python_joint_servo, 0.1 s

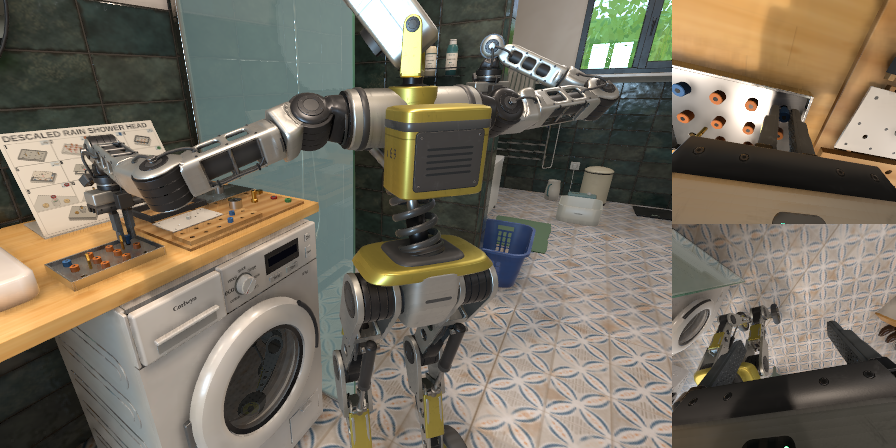R joints 149 88 -110 134 -60 116 -128, 241 -329 1130, 0 0 -100, 0 -100 0, 110. L joints -47 64 60 81 71 -98 10, 211 661 922, 0 0 -100, 66 -75 0, 14. Torso joints 430. Base. Camera -689 356 1257, 90 -23 -37, -25 -97 -2
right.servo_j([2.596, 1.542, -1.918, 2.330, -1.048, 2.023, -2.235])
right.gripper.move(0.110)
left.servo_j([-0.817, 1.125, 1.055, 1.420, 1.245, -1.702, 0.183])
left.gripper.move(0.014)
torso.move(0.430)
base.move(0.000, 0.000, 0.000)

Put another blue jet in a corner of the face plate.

left.servo_j([-0.810, 1.119, 1.024, 1.414, 1.243, -1.674, 0.181])
left.gripper.move(0.000)
